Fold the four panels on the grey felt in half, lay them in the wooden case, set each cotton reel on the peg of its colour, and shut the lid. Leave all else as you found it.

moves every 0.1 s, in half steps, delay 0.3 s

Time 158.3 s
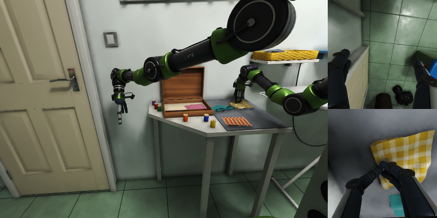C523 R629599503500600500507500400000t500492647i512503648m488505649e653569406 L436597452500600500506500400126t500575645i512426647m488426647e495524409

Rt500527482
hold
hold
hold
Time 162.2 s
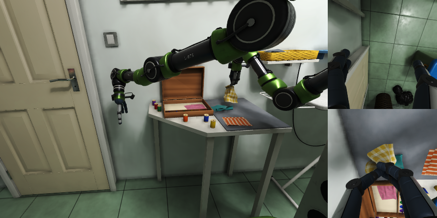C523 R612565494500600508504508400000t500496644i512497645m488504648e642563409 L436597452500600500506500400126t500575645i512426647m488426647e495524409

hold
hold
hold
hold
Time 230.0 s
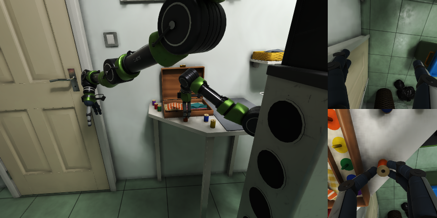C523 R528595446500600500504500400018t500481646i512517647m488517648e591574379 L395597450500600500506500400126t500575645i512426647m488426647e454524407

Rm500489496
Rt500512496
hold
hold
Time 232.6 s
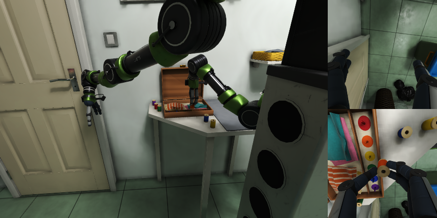C523 R541581459499600500505500400016t500483645i512517646m488516647e592571388 L395597450500600500506500400126t500575645i512426647m488426647e454524407

R540510532
R531510523
R524508518
R517506509
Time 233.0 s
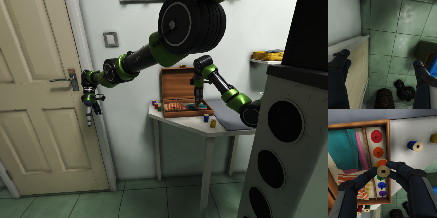C523 R549582467500600500505500400016t500483645i512517646m488516647e596571391 L395597450500600500506500400126t500575645i512426647m488426647e454524407

hold
hold
hold
hold
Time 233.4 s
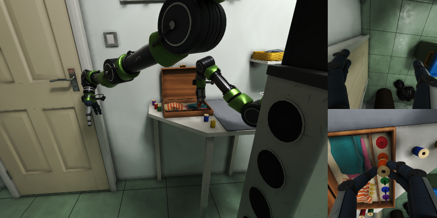C523 R553584470500600500505500400016t500483645i512517646m488516647e598572392 L395597450500600500506500400126t500575645i512426647m488426647e454524407

R500500498
R500504498
R500508498502500500500
R501512496
R501512496
R501512496
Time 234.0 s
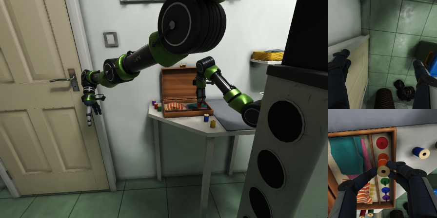C523 R553584470500600500505500400016t500483645i512517646m488516647e598572391 L395597450500600500506500400126t500575645i512426647m488426647e454524407

R502514498
R502514498
R502514498
R502514498
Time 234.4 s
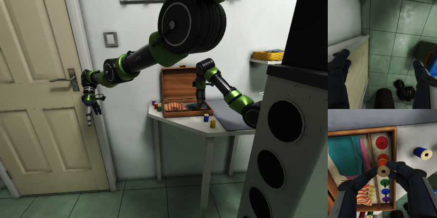C523 R553586469500600501505501400016t500483645i512517646m488516647e598573390 L395597450500600500506500400126t500575645i512426647m488426647e454524407

R502514498
R502514498
R502514498
R502514498
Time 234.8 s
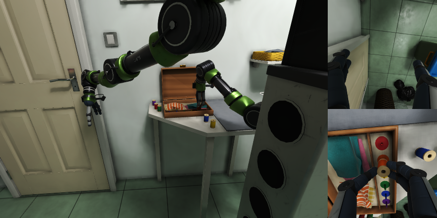C523 R553589469500600501505501400016t500483645i512517646m488516647e599573389 L395597450500600500506500400126t500575645i512426647m488426647e454524407

R502512498
R502512498
R502510498
R502508498
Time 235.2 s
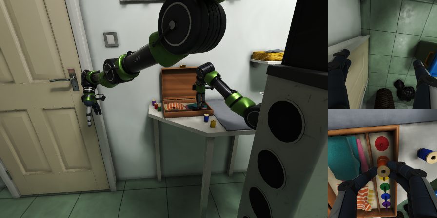C523 R553591469500600500505501400016t500483645i512517646m488516647e600574389 L395597450500600500506500400126t500575645i512426647m488426647e454524407

hold
hold
hold
R500500498
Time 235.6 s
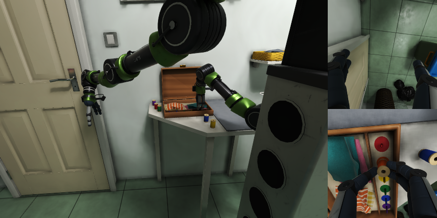C523 R553593469500600501505501400016t500483645i512517646m488516647e600574388 L395597450500600500506500400126t500575645i512426647m488426647e454524407

hold
R500502498
R502502498
hold
R502502498
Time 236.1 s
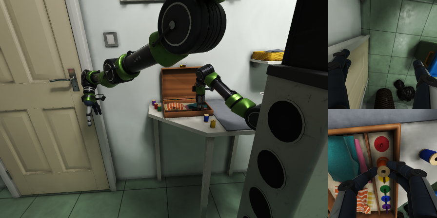C523 R553594469500600501505501400016t500483645i512517646m488516647e600574388 L395597450500600500506500400126t500575645i512426647m488426647e454524407

hold
hold
R502498498
hold
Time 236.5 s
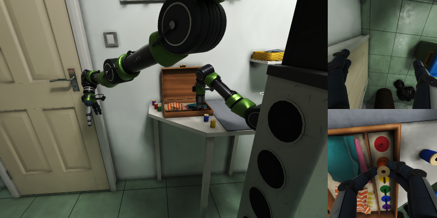C523 R553594469500600501505501400016t500483645i512517646m488516646e600574388 L395597450500600500506500400126t500575645i512426647m488426647e454524407

hold
hold
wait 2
Rt500506498i500495498m500494498
Rt500501500i500499500m500499500
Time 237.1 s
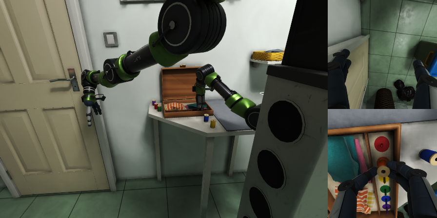C523 R553594469500600500505500400016t500483645i512517646m488516646e600574388 L395597450500600500506500400126t500575645i512426647m488426647e454524407

Rt500499500i500501500m500501500
Rt500498500i500503500m500503500
Rt500497500i500504500m500504500
Rt500496500i500504500m500504500
Rm500504500
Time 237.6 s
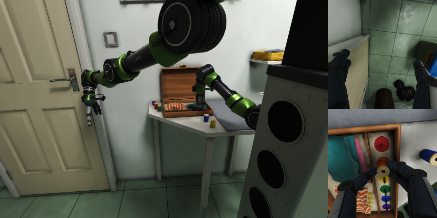C523 R553594469500600501505501400019t500481645i512518646m488517647e600574388 L395597450500600500506500400126t500575645i512426647m488426647e454524407

hold
Rt500499500i500501500
Rt500499500
hold
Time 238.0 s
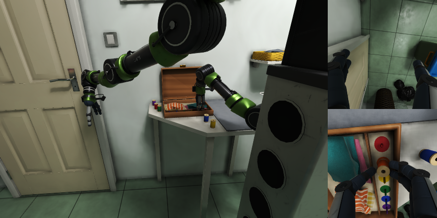C523 R553594469500600501505501400027t500477645i512522646m488522647e600574388 L395597450500600500506500400126t500575645i512426647m488426647e454524407

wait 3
R502488498
R502476498500500498500
R503456494
R504444488
R506440471498500500500
R509448455
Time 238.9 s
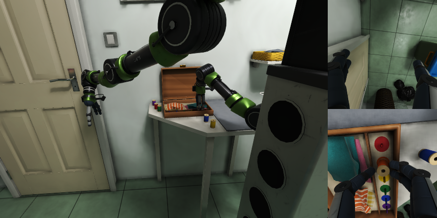C523 R553592469500600501505501400029t500476646i512523646m488523647e600574388 L395597450500600500506500400126t500575645i512426647m488426647e454524407

R513464439
R514478429
R515488425
R515496423
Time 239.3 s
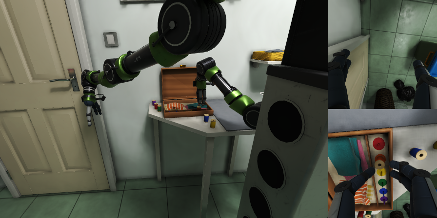C523 R553585467500600500505500400029t500476646i512523646m488523647e598573389 L395597450500600500506500400126t500575645i512426647m488426647e454524407

R515504425
R515510427
R513516441
R511516455
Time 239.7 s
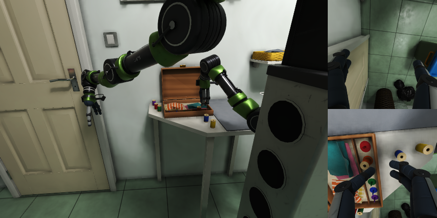C523 R555581455500600500505500400029t500476646i512523646m488523647e601576383 L395597450500600500506500400126t500575645i512426647m488426647e454524407

hold
R504506486
hold
hold
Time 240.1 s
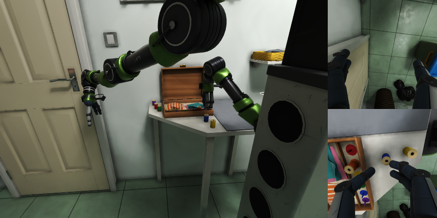C523 R557583445500600500505500400029t500476646i512523646m488523647e604580376 L395597450500600500506500400126t500575645i512426647m488426647e454524407

hold
Rt500496500i500504500m500504500
R502504498t500494500i500506500m500506500
R502508498i500506500
R502512498
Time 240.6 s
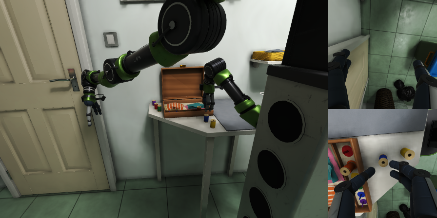C523 R558584443500600500505500400029t500476646i512523646m488523647e605580375 L395597450500600500506500400126t500575645i512426647m488426647e454524407

R502514498
R502514498
R502516498
R502514498
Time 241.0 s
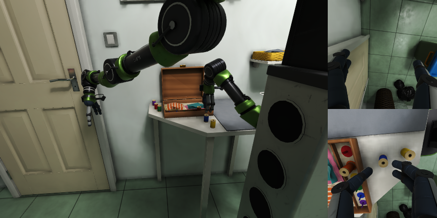C523 R558585443501600500505500400040t500471646i512528647m488528647e605581374 L395597450500600500506500400126t500575645i512426647m488426647e454524407

R502514498
R502514498
R502514498
R502514498
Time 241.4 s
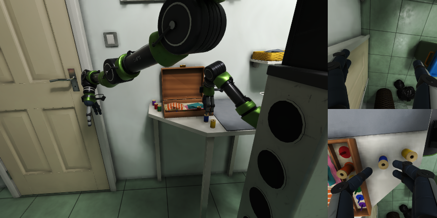C523 R558588443501600500505500400041t500470646i512529647m488529647e606581373 L395597450500600500506500400126t500575645i512426647m488426647e454524407

R502514498
R502514498
R502514498
R502514498
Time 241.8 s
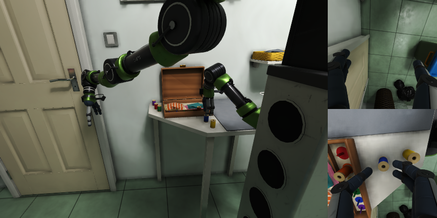C523 R558590443500600500505500400041t500470646i512529647m488529647e607582372 L395597450500600500506500400126t500575645i512426647m488426647e454524407

R502514498
R502516498
R502514498502500500500
R502510498
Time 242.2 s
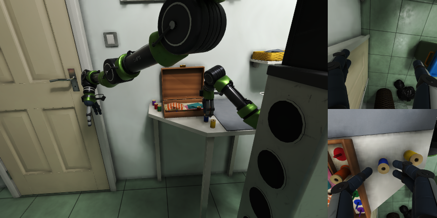C523 R558593443501600500505500400041t500470646i512529647m488529647e608582371 L395597450500600500506500400126t500575645i512426647m488426647e454524407

hold
hold
hold
Rt500504500i500496500m500495500
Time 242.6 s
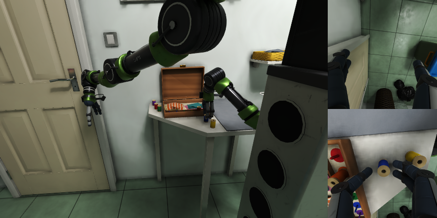C523 R558595443500600500505500400041t500470646i512529647m488529647e609583370 L395597450500600500506500400126t500575645i512426647m488426647e454524407

Rt500505500i500495500
Rt500505500i500495500m500495500
Rt500505500i500495500m500495500
Rt500505500i500495500m500495500
Rt500505500i500495500m500495500
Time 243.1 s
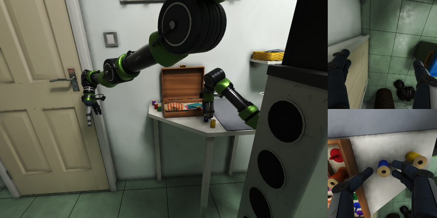C523 R558595443500600500505500400036t500473646i512527647m488526647e609583370 L395597450500600500506500400126t500575645i512426647m488426647e454524407

Rt500505500i500495500m500494500
Rt500505500i500495500m500494500
Rt500505500i500495500m500494500
Rt500500499i500495500m500500499
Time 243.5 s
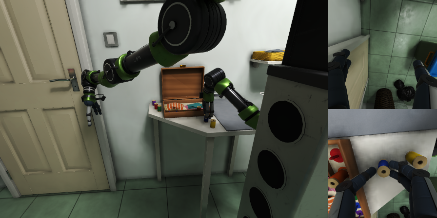C523 R558595443500600500505500400024t500479646i512521647m488520647e609583370 L395597450500600500506500400126t500575645i512426647m488426647e454524407

Rt500505498i500497499m500496498
Rt500510496i500494498m500492497
Rt500511496
Ri500494498
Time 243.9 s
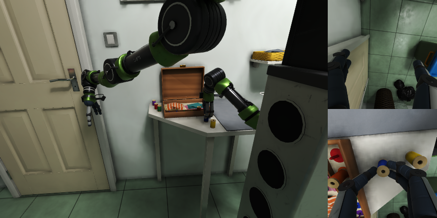C523 R558595443500600500505500400019t500481646i512517647m488517647e609583370 L395597450500600500506500400126t500575645i512426647m488426647e454524407

Rt500509497i500494497
Rm500492497
hold
hold
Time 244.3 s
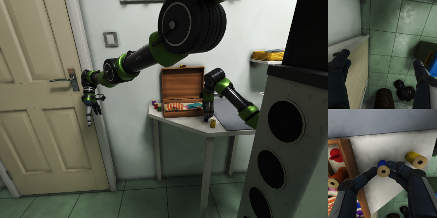C523 R558595443500600500505500400017t500483645i512517647m488517647e609583370 L395597450500600500506500400126t500575645i512426647m488426647e454524407

hold
hold
R500490498500500502500
R500480498
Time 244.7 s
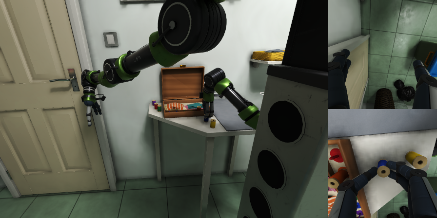C523 R558595443500600500505500400017t500483645i512517646m488517647e609583370 L395597450500600500506500400126t500575645i512426647m488426647e454524407

R498464500
R492452501
R475444508
R455442516
R440450524
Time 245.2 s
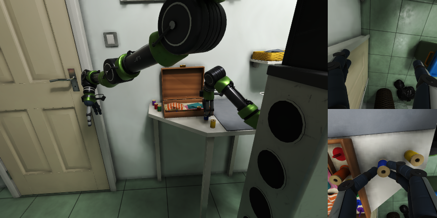C523 R558592443500600500505500400017t500483645i512517646m488517647e609582371 L395597450500600500506500400126t500575645i512426647m488426647e454524407

R429460528
R424472533
R422480537
R425486542
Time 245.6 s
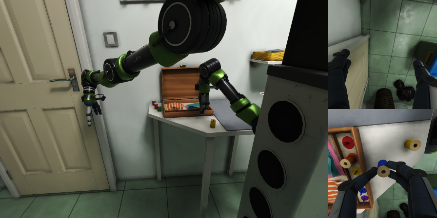C523 R550584446500600500505500400017t500483645i512517646m488517647e602579377 L395597450500600500506500400126t500575645i512426647m488426647e454524407

R427490546
R426492548
R428494550
R432498551t500509497i500492498m500491497
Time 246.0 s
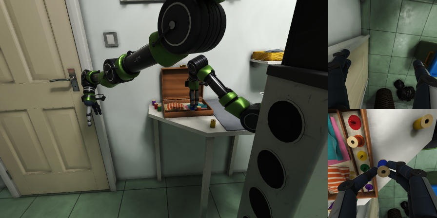C523 R538581452500600500505500400017t500483645i512517646m488517647e592573384 L395597450500600500506500400126t500575645i512426647m488426647e454524407

R438504548t500511496i500491497m500490496
R449510543t500512496m500489496
R459516534i500491497
R470516526
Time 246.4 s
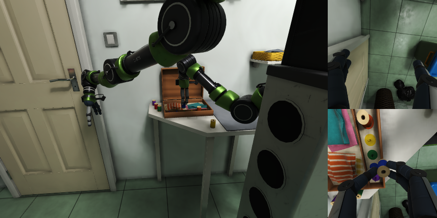C523 R526580461500600500505500400017t500483645i512517646m488517647e584566391 L395597450500600500506500400126t500575645i512426647m488426647e454524407

R479514519
R488510510
hold
hold
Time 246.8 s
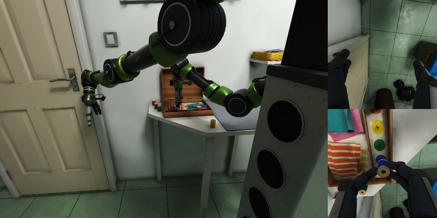C523 R519583466500600500505500400016t500483645i512516646m488517646e579560395 L395597450500600500506500400126t500575645i512426647m488426647e454524407

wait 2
R502502498
R502506498
R504510499
R504512499
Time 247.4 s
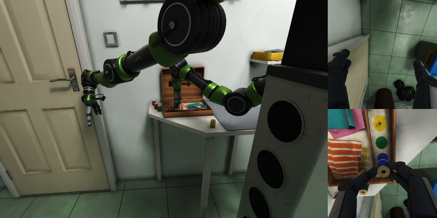C523 R517584468500600500505500400016t500483645i512517646m488517646e578559395 L395597450500600500506500400126t500575645i512426647m488426647e454524407

R502514498
R502514498
R502514498
R502514498
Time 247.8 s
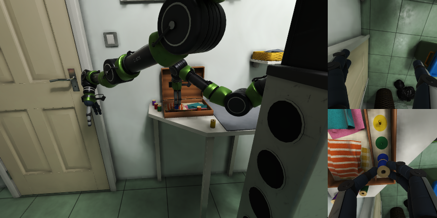C523 R518586468500600500505500400016t500483645i512517646m488517646e579560395 L395597450500600500506500400126t500575645i512426647m488426647e454524407

R502514498
R502514498
R502514498
R502514498
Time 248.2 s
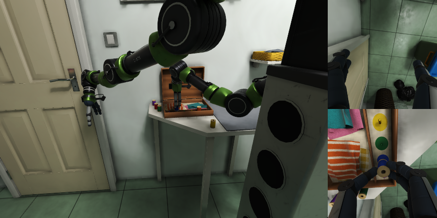C523 R518588468500600500505500400016t500483645i512517646m488517646e579560395 L395597450500600500506500400126t500575645i512426647m488426647e454524407

R502514498
R502514498
R502512498
R502510498
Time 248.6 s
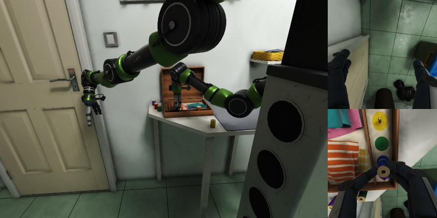C523 R518590468500600500505500400016t500483645i512517646m488517646e580561394 L395597450500600500506500400126t500575645i512426647m488426647e454524407

R502508498
hold
hold
hold
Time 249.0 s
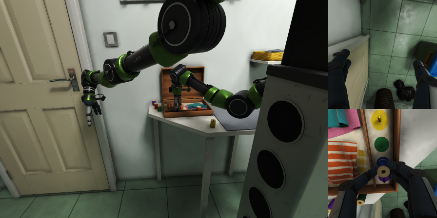C523 R518593468500600500505500400016t500483645i512517646m488517646e580561394 L395597450500600500506500400126t500575645i512426647m488426647e454524407

hold
Rt500510497i500492497m500491497
Rt500504499i500496499m500496499
Rt500499500i500501500m500501500
Rt500498500i500502500m500502500
Rt500497500i500503500m500503500
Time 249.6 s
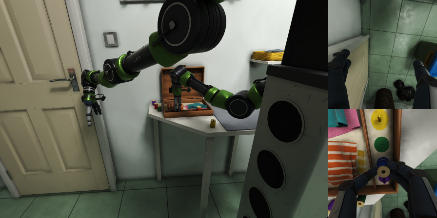C523 R518594468500600500505500400016t500483645i512516646m488517646e580562394 L395597450500600500506500400126t500575645i512426647m488426647e454524407

Rt500497500i500504500m500504500
Rt500497500i500504500m500504500
R500498498
Rt500498500
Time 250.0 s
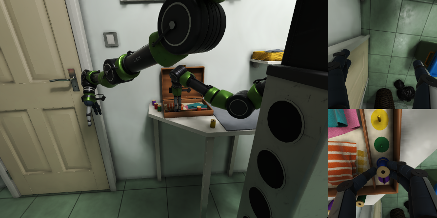C523 R518594468500600500505500400022t500480645i512519646m488519647e580562394 L395597450500600500506500400126t500575645i512426647m488426647e454524407

Ri500501500
R502498498
Rt500499500
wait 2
R502488498
R502478498
R502460498
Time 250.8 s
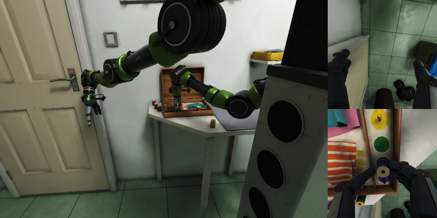C523 R518594468500600500505500400029t500476646i512522646m488523647e580562394 L395597450500600500506500400126t500575645i512426647m488426647e454524407

R507448495
R521440481
R537442465
R554452447
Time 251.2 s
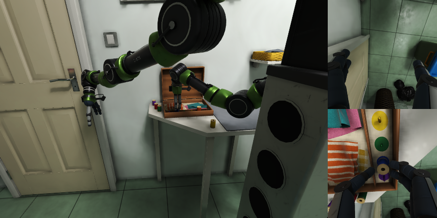C523 R518590468500600500505500400029t500476646i512522646m488523647e580561394 L395597450500600500506500400126t500575645i512426647m488426647e454524407

R566464437
R575478430
R577488428
R579494427
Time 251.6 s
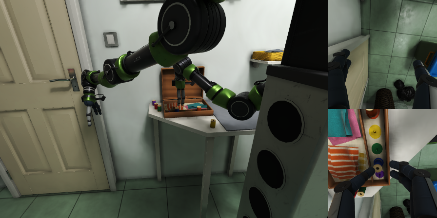C523 R523582463499600501505501400029t500476646i512522646m488523647e581563393 L395597450500600500506500400126t500575645i512426647m488426647e454524407

R579496427
R579496427
R579496429
R579498429
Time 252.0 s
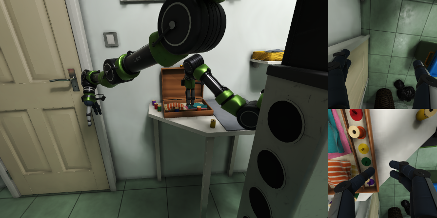C523 R535579452499600501505501400029t500476646i512522646m488523647e589571386 L395597450500600500506500400126t500575645i512426647m488426647e454524407

R579500429
R573508432
R566514437
R554520447
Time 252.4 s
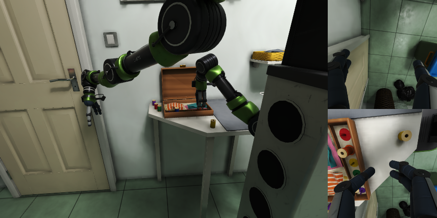C523 R548579440499600501505501400029t500476646i512522646m488523647e598577378 L395597450500600500506500400126t500575645i512426647m488426647e454524407

R545522456
R535520465
R526516474
R517510482
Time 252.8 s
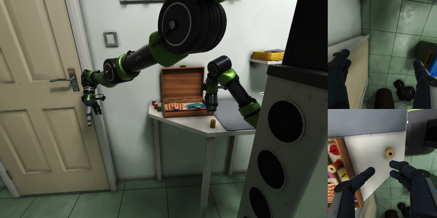C523 R558581430499600500505501400029t500476646i512522646m488523647e607582369 L395597450500600500506500400126t500575645i512426647m488426647e454524407

hold
hold
hold
hold
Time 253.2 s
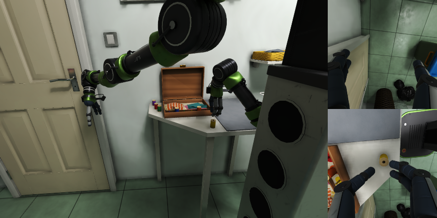C523 R562584427500600500505500400029t500476646i512522646m488523647e612584364 L395597450500600500506500400126t500575645i512426647m488426647e454524407

hold
R502500498t500494500i500507500m500506500
R502506498
R502510498
R502514498i500502500
R502514498
R502516498m500501500
